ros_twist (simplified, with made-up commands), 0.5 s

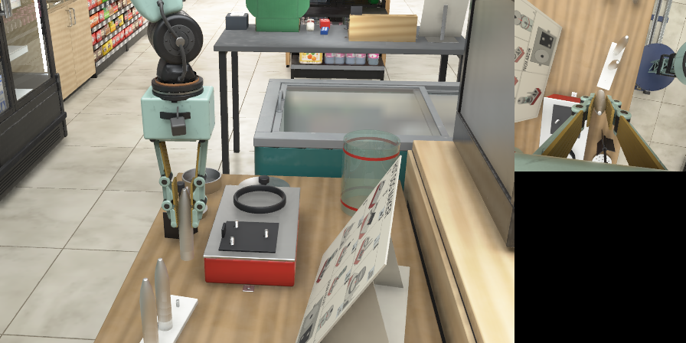R 225 -539 201, -1 0 -100, -3 100 0, 26. Camera -834 -767 774, 91 8 -41, 8 -100 -1

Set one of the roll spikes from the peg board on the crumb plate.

twist: {linear: {x: 0.095, y: -0.042, z: 0.017}, angular: {x: 0.00, y: 0.00, z: 0.72}}
gripper: {position: 0.000}
